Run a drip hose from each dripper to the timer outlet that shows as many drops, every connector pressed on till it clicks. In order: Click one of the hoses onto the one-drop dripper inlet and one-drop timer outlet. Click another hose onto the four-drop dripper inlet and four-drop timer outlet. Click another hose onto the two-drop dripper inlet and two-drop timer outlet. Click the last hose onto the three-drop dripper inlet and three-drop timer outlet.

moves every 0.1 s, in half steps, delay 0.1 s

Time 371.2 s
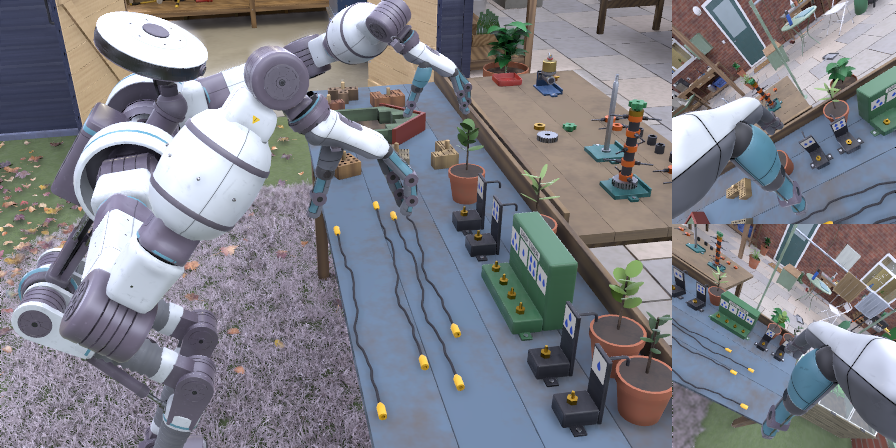C529 R505635506500600500599500512119t521486652i530630654m506630655e408663477 L557659676500600500401500489119t522514652i530370654m506370654e476649765

hold
B500499500
B499496500
B498492500
B497488500
B497485500
B496482500
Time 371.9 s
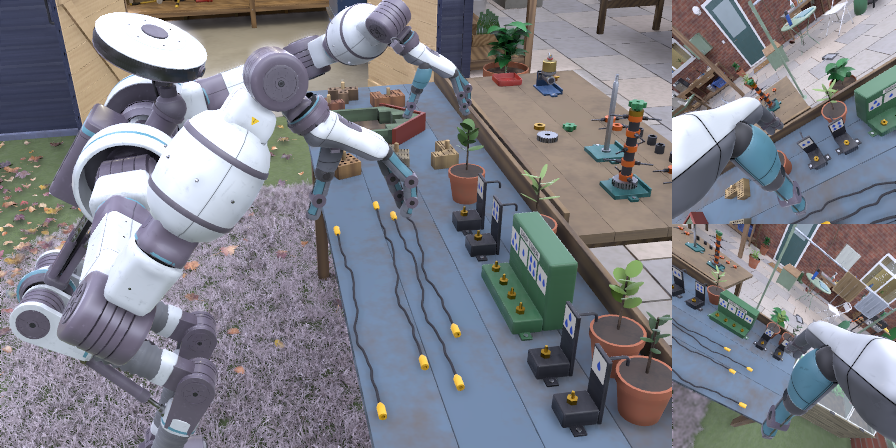C529 R504635502500600500599500512119t521486652i530630654m506630655e407663472 L557659673500600500401500489119t522514652i530370654m506370654e475649761

B495478500
B494475500
B494472499
B493469499
B493467500
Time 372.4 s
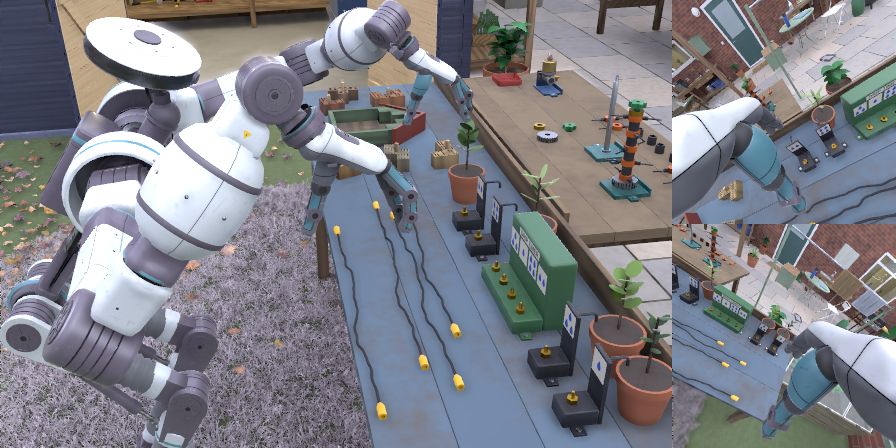C529 R503635489500600500599500512119t521486652i530630654m506630655e405663457 L556659659500600500401500489119t522514652i530370654m506370654e474649746

B492465500
B492464500
B492463500
B491462500
B491461499
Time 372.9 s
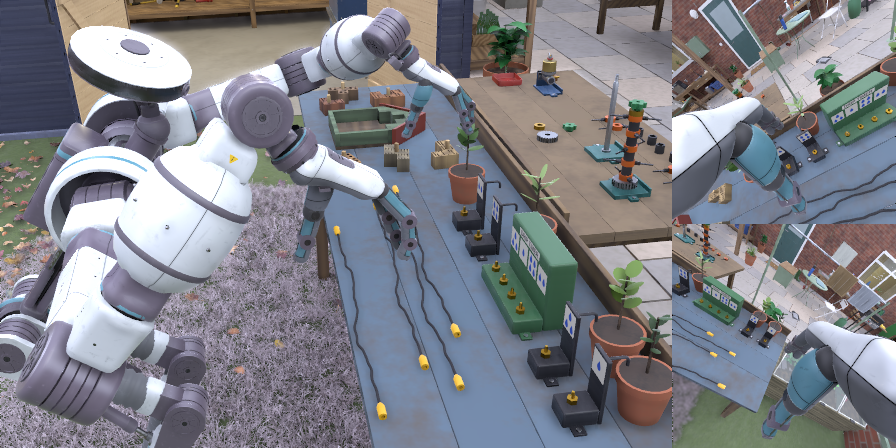C529 R500635469500600500599500512119t521486652i530630654m506630655e403663437 L553659639500600500401500489119t522514652i530370654m506370654e471649726

B491461499
B492462500
B492463500
B492464500
B492465500
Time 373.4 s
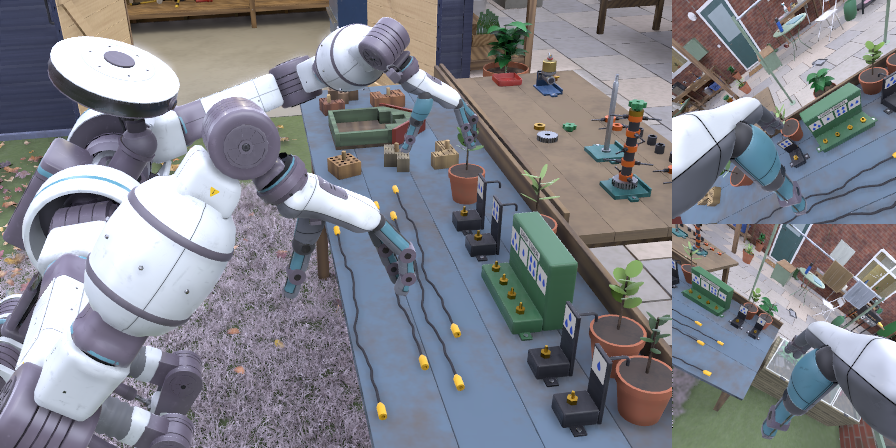C529 R498635447500600500599500512119t521486652i530630654m506630655e400663416 L551659617500600500401500489119t522514652i530370654m506370654e469649705

B492467500
B493469499
B494472499
B494474500
B495477500
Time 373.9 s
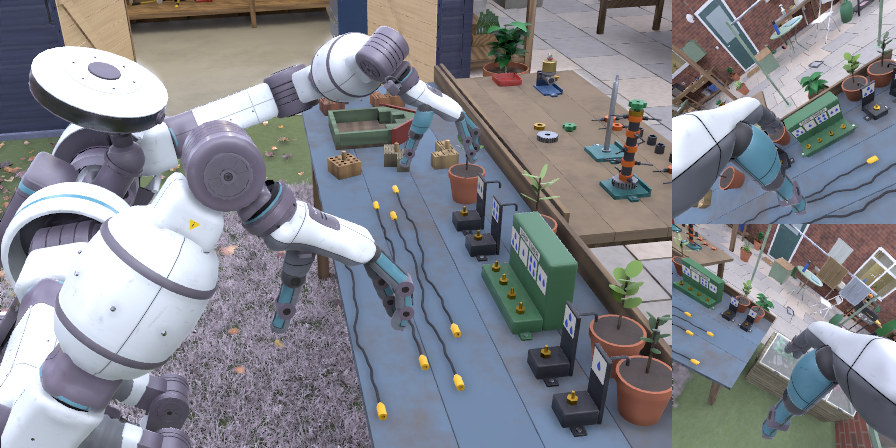C529 R496635429500600500599500511119t521486652i530630654m506630655e398663399 L549659599500600500401500489119t522514652i530370654m506370654e468649688

B496481500
B497485500
B497488500
B498491500
hold
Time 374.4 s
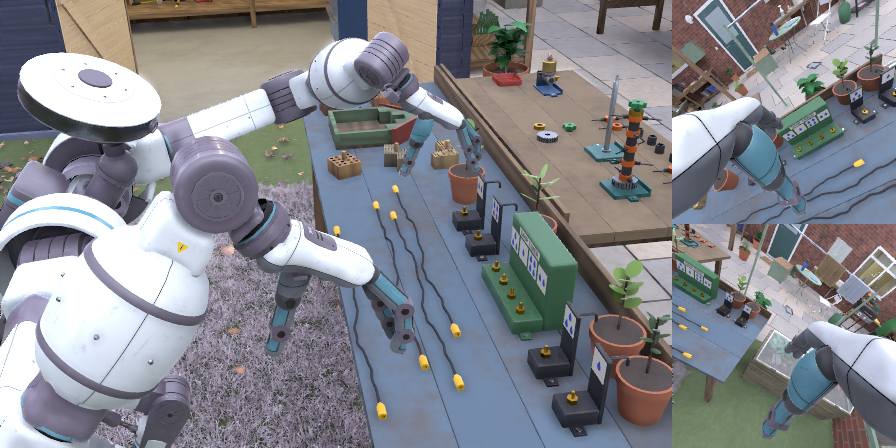C529 R495635420500600500599500511119t521486652i530630654m506630655e397663391 L548659590500600500401500489119t522514652i530370654m506370654e467649680

B500499500
hold
hold
hold
hold
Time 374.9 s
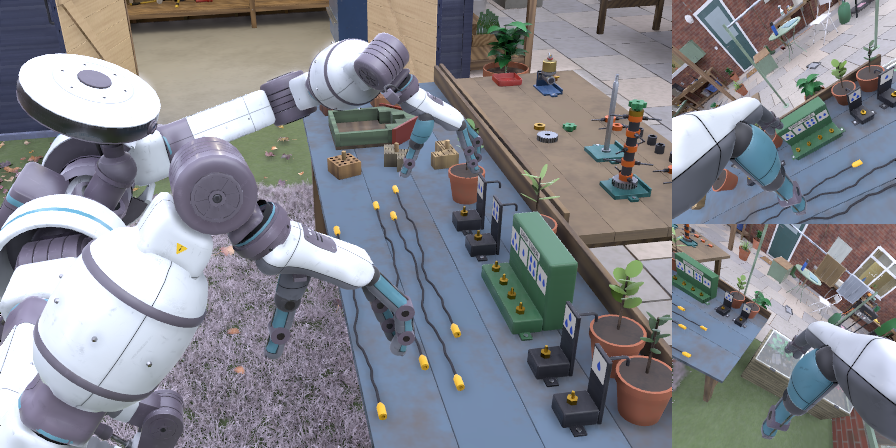C529 R495635420500600500599500511119t521486652i530630654m506630655e398663391 L548659590500600500401500489119t522514652i530370654m506370654e467649679

hold
hold
hold
hold
R500496500 L500502500
R500492500e500492500 Le497496503
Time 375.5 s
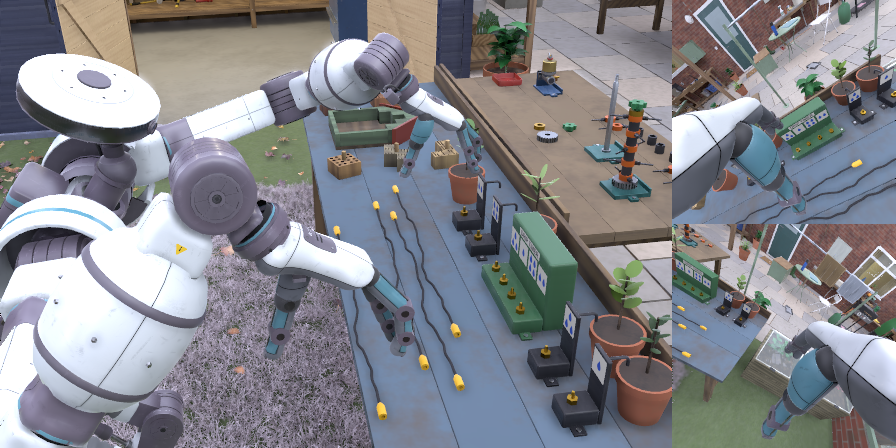C529 R495635420500600500599500511119t521486652i530630654m506630655e397663391 L548659590500600500401500489119t522514652i530370654m506370654e467649679

R498486500
R498482500e498482499 Le498492500
R500480500e496480499 Le495492503
R500474500e498474499 Le493484504
R498472500e496470499 L500500500
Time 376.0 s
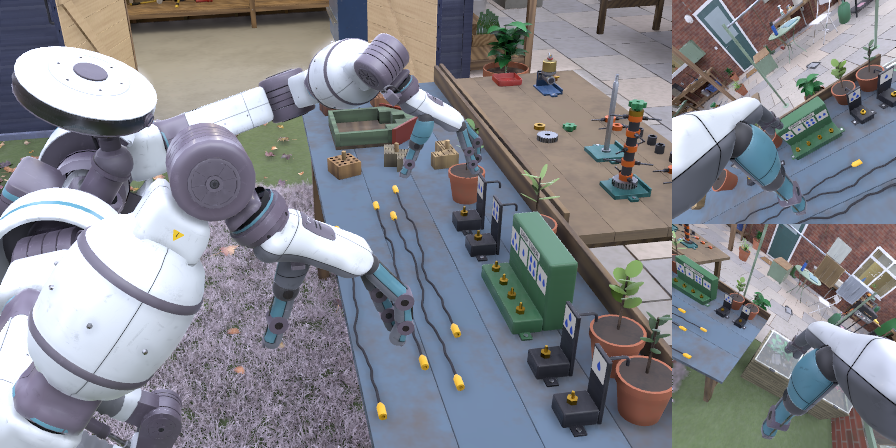C529 R495629420500600500599500511119t521486652i530630654m506630655e397657391 L548659590500600500401500489119t522514652i530370654m506370654e465646680

R500472500e494468499 Le495488503
R502466500e494462499 Le493484504
R500462500e494458499 Le493480504
R498460500e492458500 L500502500e493482504
R500460500e492456500 Le493486504
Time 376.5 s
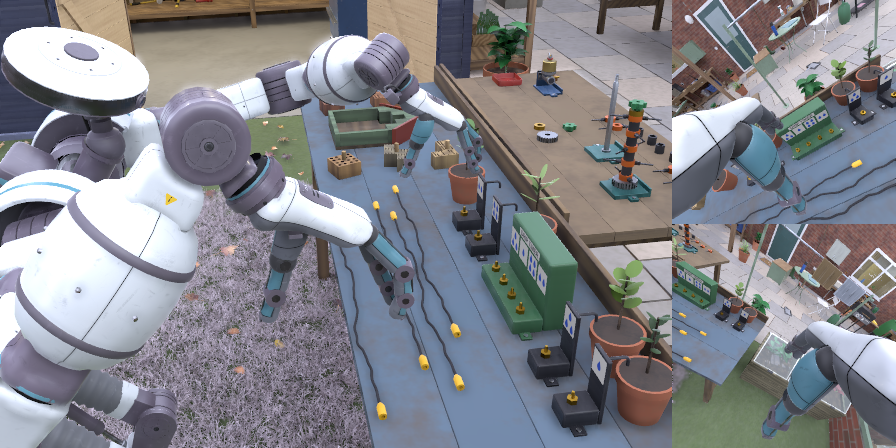C529 R494620420500600500599501511119t521486652i530630654m506630655e395647391 L548660590500600500401500489119t522514652i530370654m506370654e464642681

R500456500e492452500 Le493480504
R500456500e492452500 Le491478504
R500456500e492452500 L500504502e491478504
R500454500500500498500e492450500 Le491476504
R500454500e492450500 Le492476502
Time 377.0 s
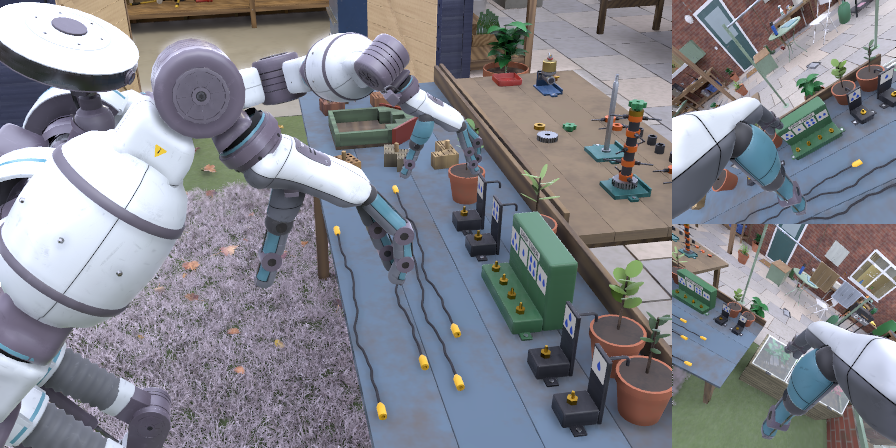C529 R494607420500600500599500511119t521486652i530630654m506630655e393632391 L548660590500600500401500489119t522514652i530370654m506370654e461636682

R500456500e492450500 Le492474502
R500458500e492450500 Le492478502
R500458500e490450500 L500500500e492480500
R500456500e489450498 Le490474500
R500460500e491454498 Le490468500
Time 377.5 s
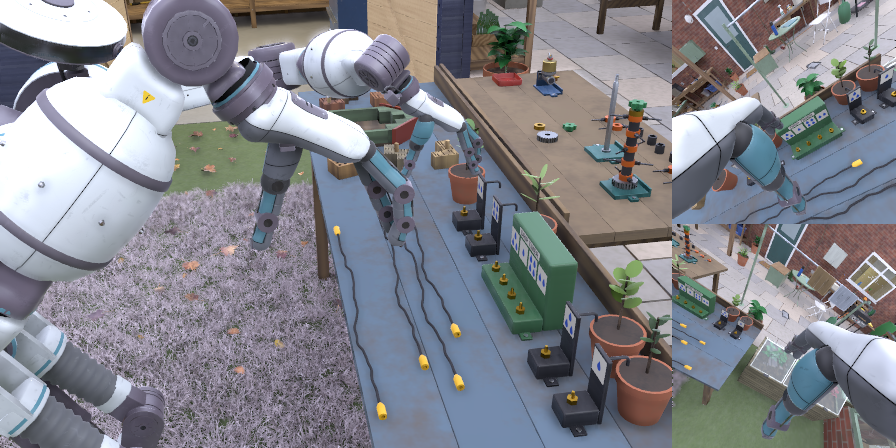C529 R494595420500600500599500511119t521486652i530630654m506630655e390618390 L548660590500600500401500489119t522514652i530370654m506370654e459629682

R500466500e491458498 Le490470500
R500470498e489460498 Le489472498
R500472498e489460498 Le489474498
R500474500e489464498 L500498500e491478498
R502482501e492470500 Le494484499
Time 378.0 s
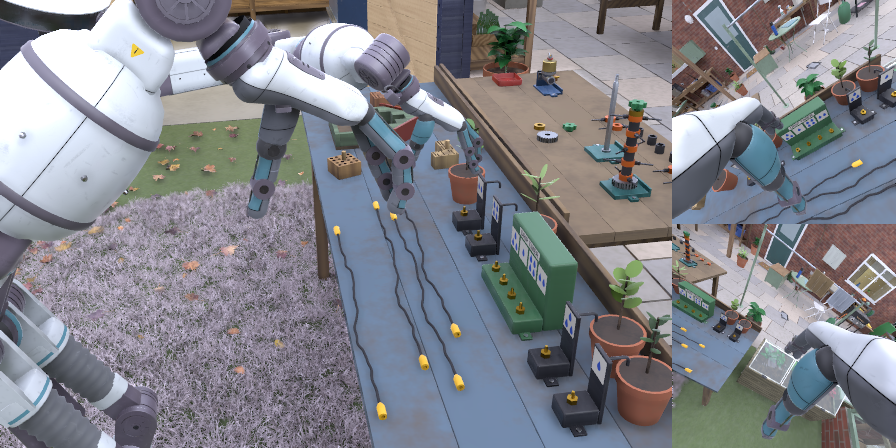C529 R494587420500600500599500511119t521486652i530630654m506630655e387607390 L548660590500600500401500489119t522514652i530370654m506370654e456622682

R502482500e492474500 L500496500e496486499
R502486500 Le496490499
R500490500500500500500 L502494500
hold
hold
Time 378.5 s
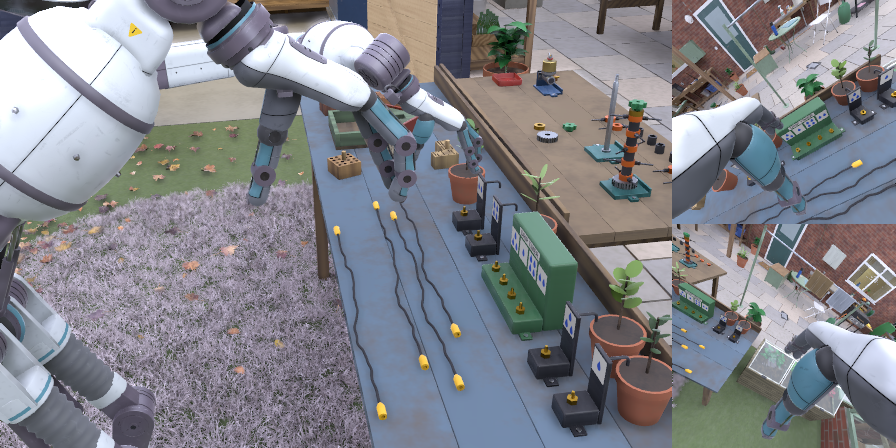C529 R495585420500600499599500511119t521486652i530630654m506630655e386602390 L548659590500600500401500489119t522514652i530370654m506370654e455619682

L500496500
R500498500
hold
R500498500
E508507
E531525
E558546
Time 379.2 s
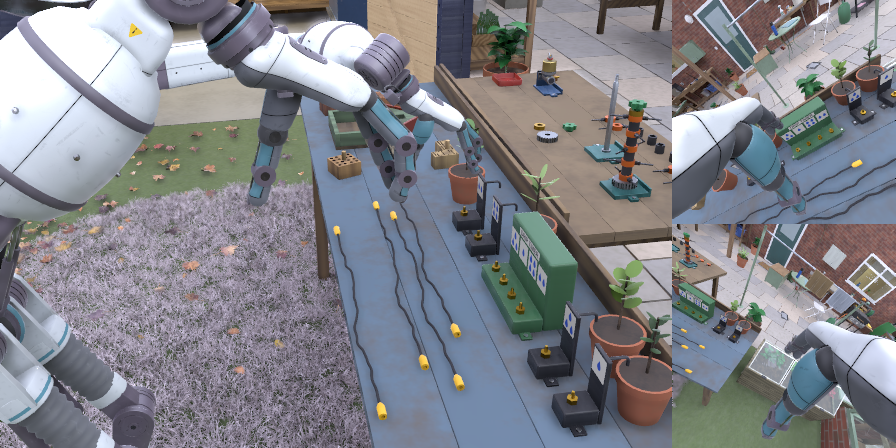C529 R495585420500600500599500511119t521486652i530630654m506630655e386602390 L548659590500600500401500489119t522514652i530370654m506370654e455620682

E574559
E568555
E544536
hold
hold
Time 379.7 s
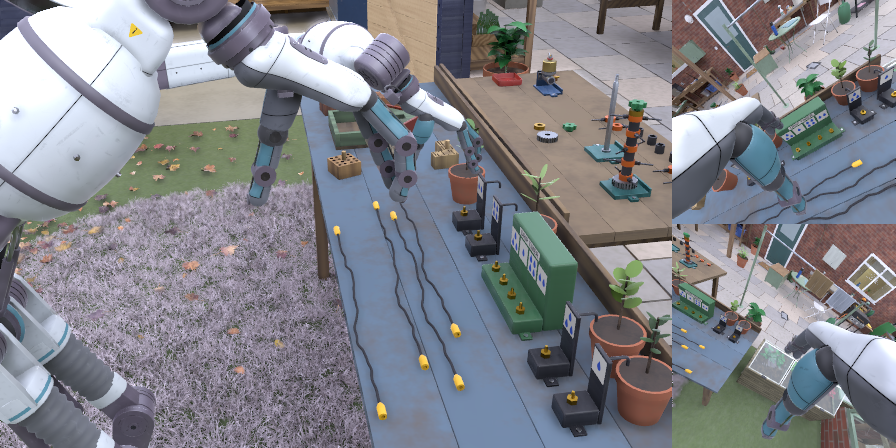C529 R495585420500600500599500511119t521486652i530630654m506630655e386602390 L548659590500600500401500489119t522514652i530370654m506370654e455620682

hold
hold
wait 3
Li498500500m500512500
Li496500500m500541491
Li493500499m501566465
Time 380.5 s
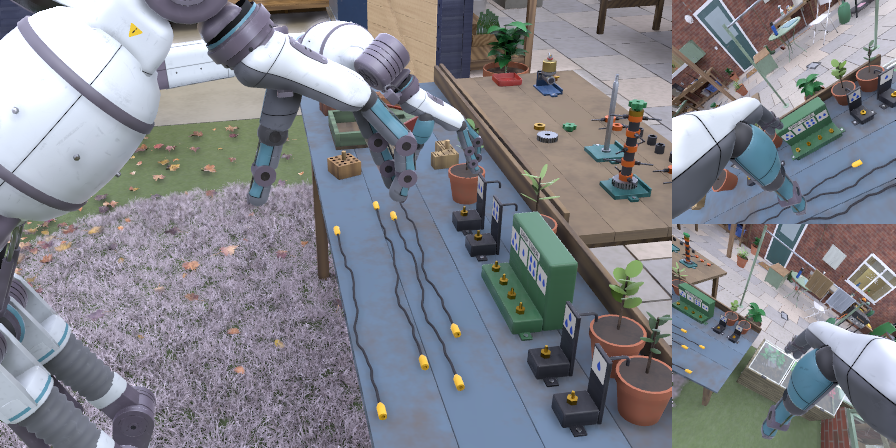C529 R495585420500600500599500511119t521486652i530630654m506630655e386602390 L548659590500600500401500489119t522514652i529370654m506378654e455619682

Li494500499m502557445
Li497500500m501531455
Li497499500m501509474
Lm501502490
hold
